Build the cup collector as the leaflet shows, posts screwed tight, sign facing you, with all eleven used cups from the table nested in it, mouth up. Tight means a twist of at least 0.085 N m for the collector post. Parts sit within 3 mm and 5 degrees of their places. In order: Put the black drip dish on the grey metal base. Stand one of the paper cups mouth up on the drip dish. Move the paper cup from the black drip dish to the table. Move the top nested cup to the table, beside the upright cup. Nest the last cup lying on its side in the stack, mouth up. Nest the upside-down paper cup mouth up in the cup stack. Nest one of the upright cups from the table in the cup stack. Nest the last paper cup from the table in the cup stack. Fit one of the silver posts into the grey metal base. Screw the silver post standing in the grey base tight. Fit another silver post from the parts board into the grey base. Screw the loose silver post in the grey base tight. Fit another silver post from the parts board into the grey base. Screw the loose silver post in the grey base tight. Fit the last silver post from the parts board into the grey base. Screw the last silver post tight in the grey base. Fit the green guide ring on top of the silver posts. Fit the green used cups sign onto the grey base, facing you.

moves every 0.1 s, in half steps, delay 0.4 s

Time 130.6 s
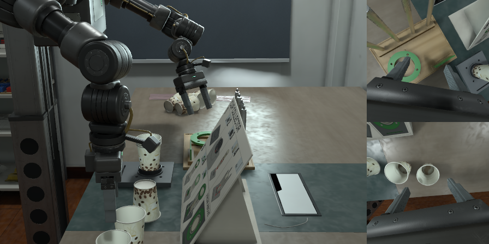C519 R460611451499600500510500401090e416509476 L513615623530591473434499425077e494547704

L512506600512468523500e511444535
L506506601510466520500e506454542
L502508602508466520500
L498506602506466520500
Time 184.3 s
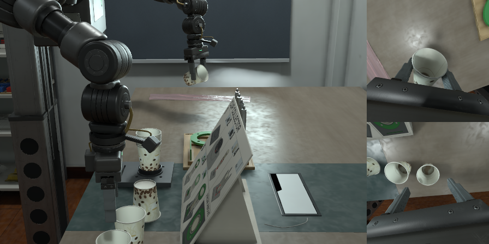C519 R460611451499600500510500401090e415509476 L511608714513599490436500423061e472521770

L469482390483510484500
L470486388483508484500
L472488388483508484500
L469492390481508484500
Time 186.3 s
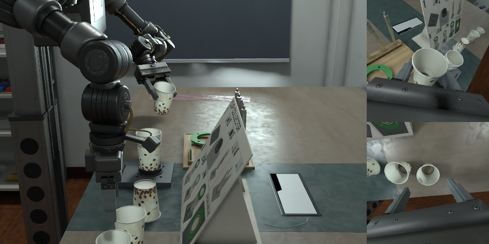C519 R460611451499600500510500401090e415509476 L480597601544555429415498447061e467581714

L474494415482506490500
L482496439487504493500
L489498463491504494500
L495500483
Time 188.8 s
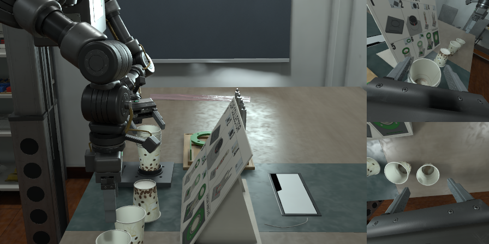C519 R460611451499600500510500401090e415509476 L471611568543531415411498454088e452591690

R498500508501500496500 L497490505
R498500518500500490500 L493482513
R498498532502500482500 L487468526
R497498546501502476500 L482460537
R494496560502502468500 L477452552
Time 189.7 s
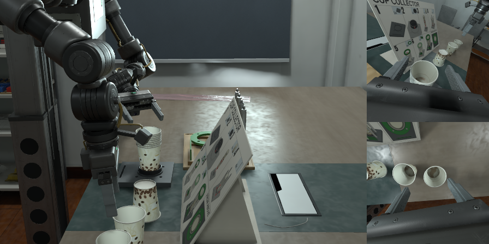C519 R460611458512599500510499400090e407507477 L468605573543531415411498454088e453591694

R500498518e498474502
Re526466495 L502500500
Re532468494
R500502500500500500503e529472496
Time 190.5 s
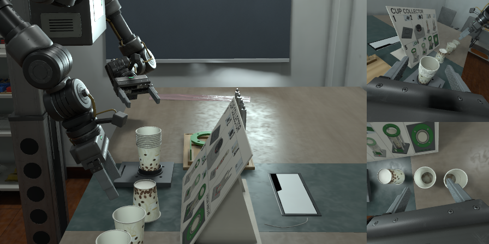C519 R459611473539592503509500400086e391499479 L466598589543532415411498454088e453590710

Re533480499
Re533482499
Re535486499
Re531486500
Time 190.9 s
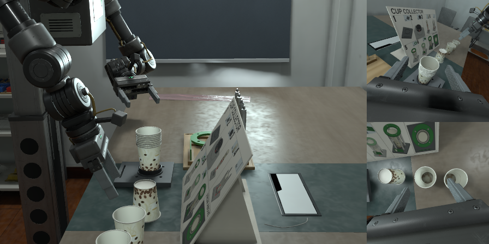C519 R459610473539592503508499400089e398493479 L465598589543531415411498454088e453591710

Re533486501
Re535486501
Re535488501
Re536492501
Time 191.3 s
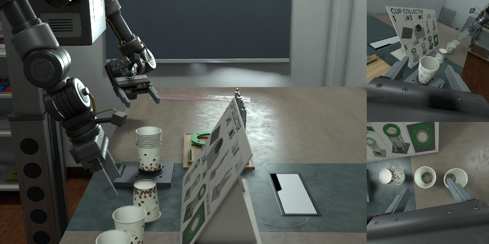C519 R459610473539592503508499400089e405489478 L465597589543531415411498454088e453590710

Re534490503
Re534492503
Re534494503
Re536494503
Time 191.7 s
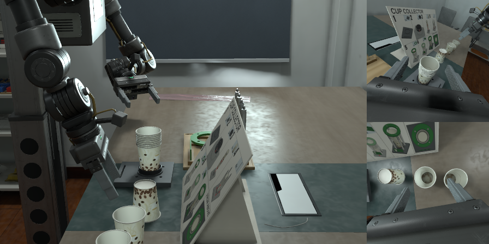C519 R459611473539592503508500400089e411487479 L465597589543531415411498454088e453590710

Re538496504
Re538494506
Re538496506
Re542500506
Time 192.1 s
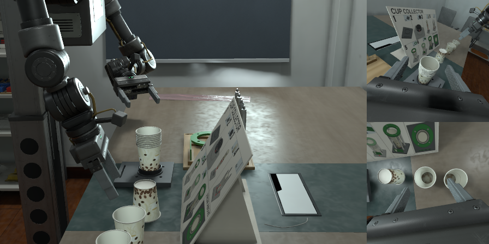C519 R459611473539592503508499400089e418485479 L465597589543531415411498454088e453591710

Re544502507
Re544504507
Re545504509
Re545508509
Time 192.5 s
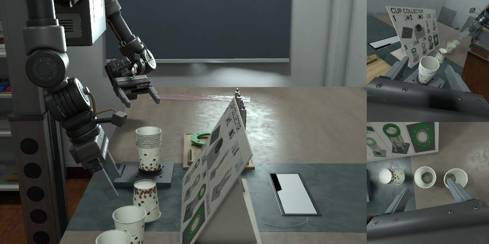C519 R459610473539592503508499400089e426484480 L465598589543531415411498454088e453591710

Re545512509
Re551510512
Re549518512
R499502514502500492497 L504500519
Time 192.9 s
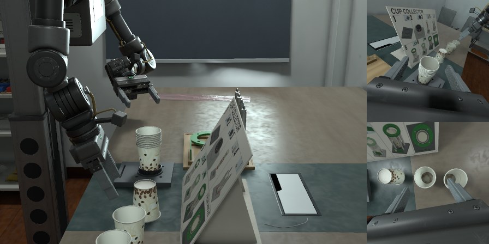C519 R459611473539592503508499400089e435484482 L465598589543531415411498454088e453591710

R498502540502502478500 L515500558
R493506564503502466500 L522500592e519472596
R491510574502502460500 L525500609e520460612
R493518576502502460500 L525500609e516454613
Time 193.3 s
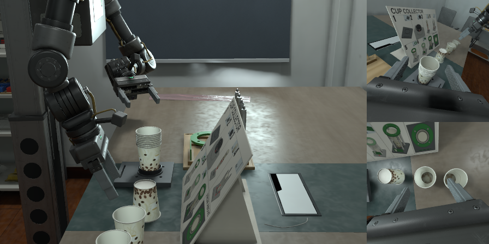C519 R459610473539592503508499400089e445487484 L465597590543531415411498454088e453591710

R493526572502502460500 L527502608e507446614
R494534570502502460500 L529502606e502440611
R491540572502502460500 L527504606e496434609
R493548572502500460500 L527504606e491432602
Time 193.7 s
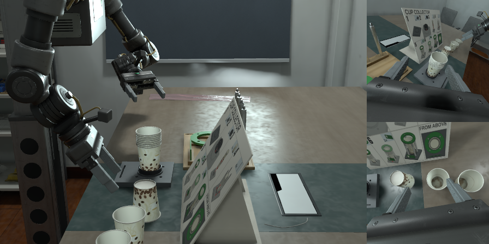C519 R457613488562579504507499400086e430499478 L470598611543531415411498454088e456583732

R496554571502500462500 L527504608e484428599
R499558563503502466500 L527506608e477426593
R508556549501502474500 L529506606e472424586
R516548534502500482500 L527506606e468426577
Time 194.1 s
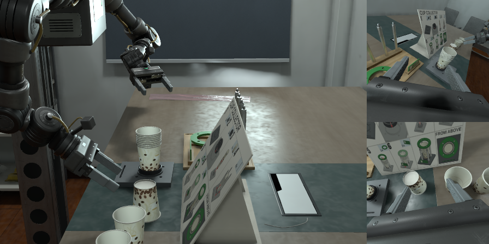C519 R456621502581559504506499400086e407524478 L476598632543531415411498454088e455570754

R516534520500500490500 L527506606e463428570
R513520509 L529506606e461430561
L529508606e458434555
L527510606e458442545
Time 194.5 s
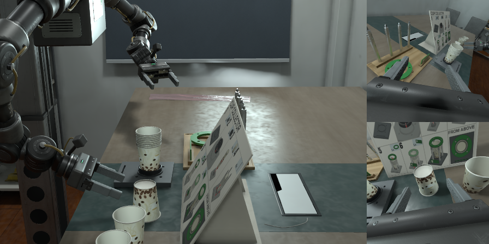C519 R457631512590543504505499400086e394543486 L481599651543531415411498454088e452559768

R500500498 L527508606e459448539
L527508608e461452533
L527508606e466458526
L527510606
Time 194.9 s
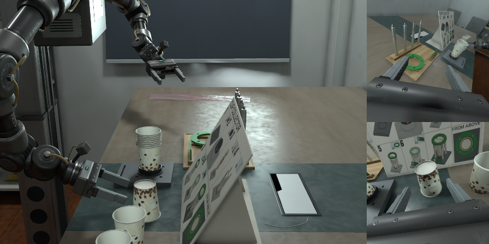C519 R459635514592540503504499400086e392550490 L487601675543531415411498454088e441542783

L527510606
L526510601
L523508588
L519506569
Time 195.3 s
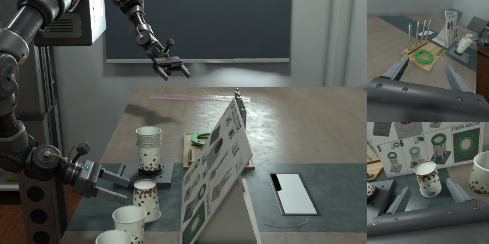C519 R459635513592540504504499400086e392550489 L492602694543531415411498454088e436535788

L513504546
L507504524
hold
L500500500
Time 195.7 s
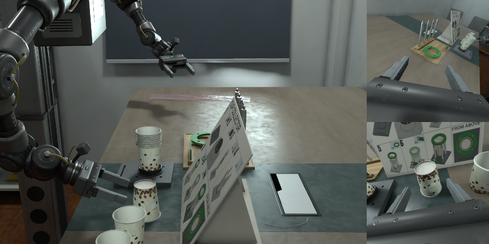C519 R459635513592540504504499400086e392550489 L497604714543531415411498454088e431530791

hold
hold
R506504501
R514510501
R527520499
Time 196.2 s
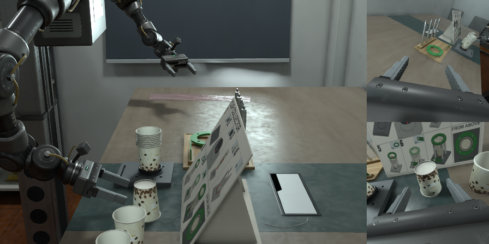C519 R459635513592540503504499400086e392550489 L498605718543531415411498454088e430529791

R537528499
R545534501
R547536501500500500497
R540530502500500500496
R530524502
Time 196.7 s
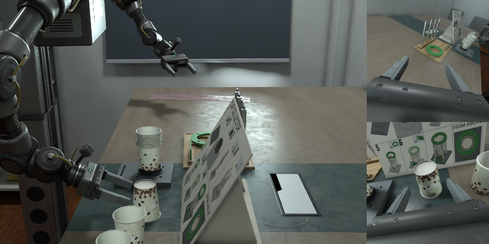C519 R462637513592540503504499400086e392552490 L498604718543531415411498454088e430529791

R520516500
R512510500500500502497
hold
hold
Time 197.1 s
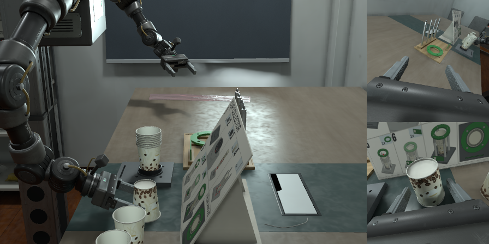C519 R471644514592540504504499400083e395559494 L498605718543531415411498454088e430529791

hold
R500500500502500500497
R500500500502500500496
R500500500500500500500
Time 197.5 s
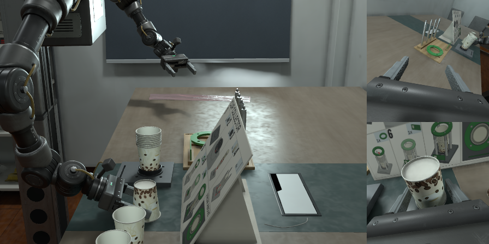C519 R474646514592540503504498400079e397560495 L498604718543531415411498454088e430529791

R500500500500500500497
hold
R500500500500500500497
hold
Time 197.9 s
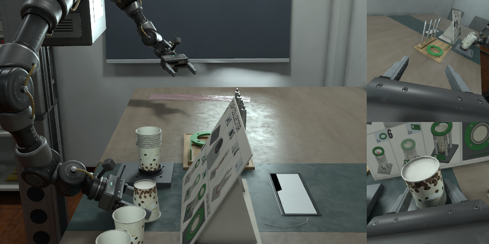C519 R474646514591540504504499400075e397560494 L498604718543531415411498454088e430529791

R500500500500500500497
hold
hold
hold
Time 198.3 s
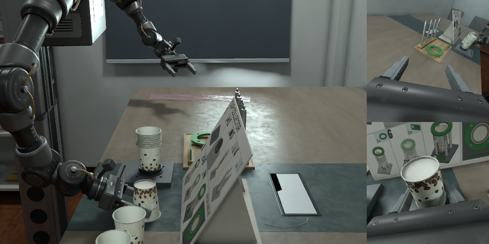C519 R474646514591540504504499400069e397560494 L498604718543531415411498454088e430529791

hold
R500500500500500500497
R500500500500500500496
hold
hold
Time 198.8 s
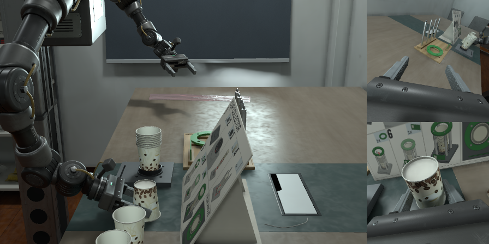C519 R474646514591540504504499400066e397560494 L498604718543531415411498454088e430529791

hold
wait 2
R498500500500500500497
R498500500500500500496
R500500500500500500509
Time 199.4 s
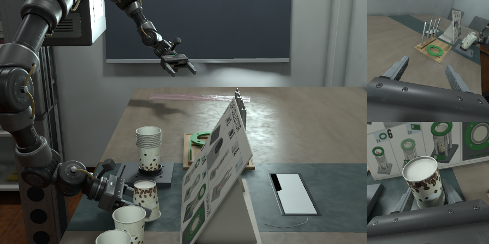C519 R474646514591540504504499400063e397560494 L498604718543531415411498454088e430529791

hold
R500500500500500500497
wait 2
R500500500500500500509
hold
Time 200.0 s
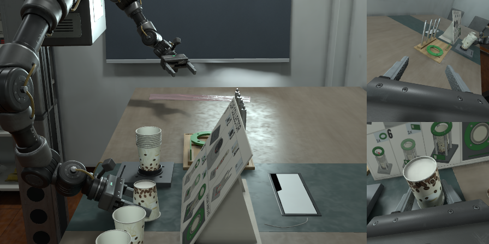C519 R474646514591540504504499400062e397560494 L498604718543531415411498454088e430529791

hold
R500500500500500500497
hold
hold
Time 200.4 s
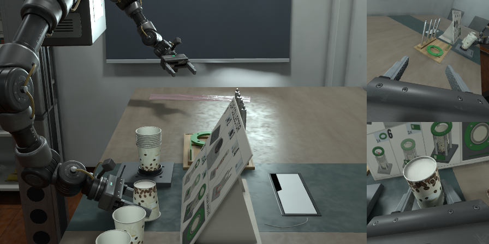C519 R474646514591540504504499400060e397560494 L498604718543531415411498454088e430529791

R500492500500500500509
R500482500
R500466500
R500454500
R502446498502500500500
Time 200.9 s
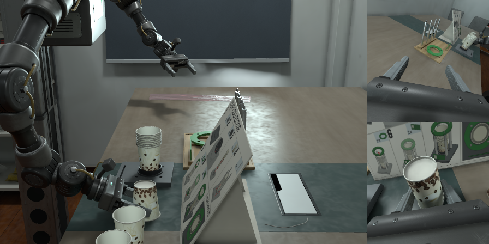C519 R474646514591540504504499400060e397560494 L498604718543531415411498454088e430529791

R502446500
R502458500
R500472500
hold
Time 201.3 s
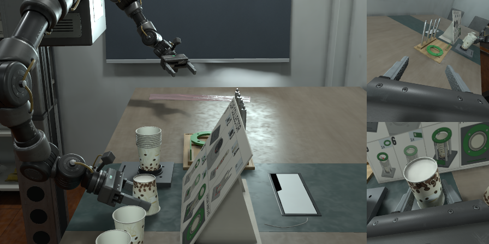C519 R474640514591540504504499400061e397555491 L498604718543531415411498454088e430529791

hold
hold
R501494504504500499500
R501486506509500498500
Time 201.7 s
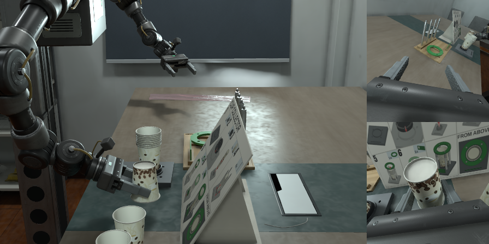C519 R474631514591541504504500400061e399548487 L498605718543531415411498454088e430529791

R500476512517502495500
R500466518524502495500
R501458523532500494500
R501452525536498493500
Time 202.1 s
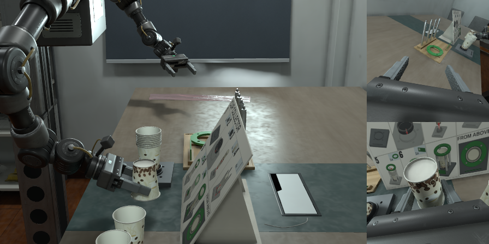C519 R474630514591540505504502400061e399548487 L498604718543531415411498454088e430529791

R500452529538498493500
R500454529538498495500
R501456527538498495500
R501458527539498498500
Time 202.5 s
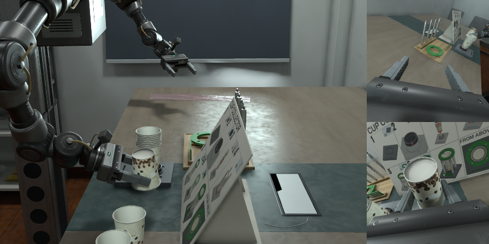C519 R474622519593535512504523403061e399543485 L498604718543531415411498454088e430529791

R501462527539496498500
R501464527539496498500
R501466527537494499500
R501468527536494501500
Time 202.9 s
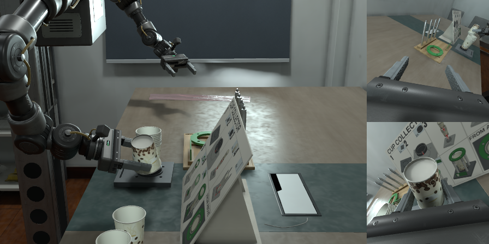C519 R474613524594528522506548413061e401539483 L498604718543531415411498454088e430529791

R501472527538494502500
R499476526538492504500
R499476526538492504500
R499478526538492506500
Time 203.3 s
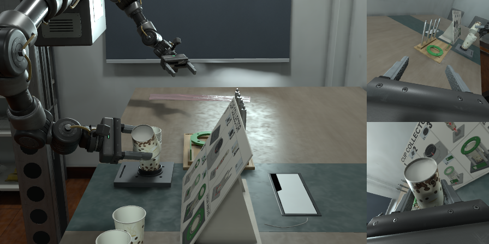C519 R475606530593521531509569429061e402536482 L498604718543531415411498454088e430529791

R499482526538492506500
R499484524538490506500
R499486524535490507500
R499486524535488509500
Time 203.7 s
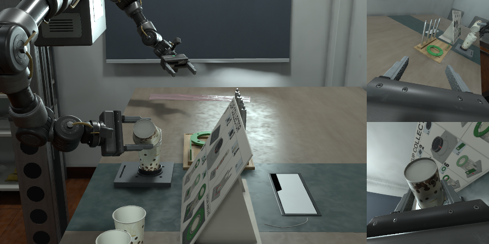C519 R474601535590514540509586450061e403536481 L498604718543531415411498454088e430529791

R499488524535488509500
R499490524537488510500
R499494524534488511500
R499494524534488511500
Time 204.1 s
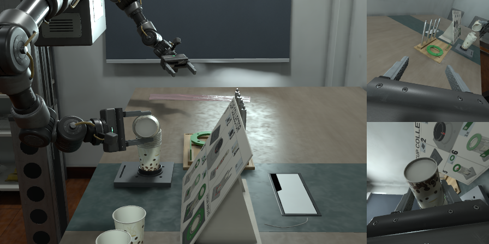C519 R474598540587507549507596474061e403536481 L498604718543531415411498454088e430529791

R497496524534488513500
R497496524534486513500
R497498524532484513500
R499498524532484515500
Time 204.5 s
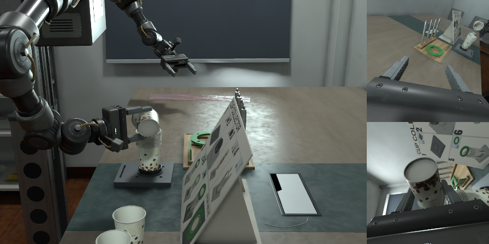C519 R474596545582500557501600500061e403539482 L498604718543531415411498454088e430529791

R498498522531484517500
R498496522531484517500
R498496522531484517500
R499498524529484516500
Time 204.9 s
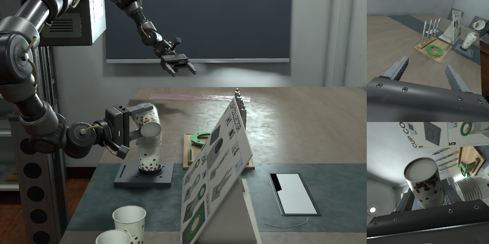C519 R474596550576493564490597523061e403542484 L498604718543531415411498454088e430529791

R498498522529484516500
R498498522529482518500
R498498522529482518500
R498498522529482520500
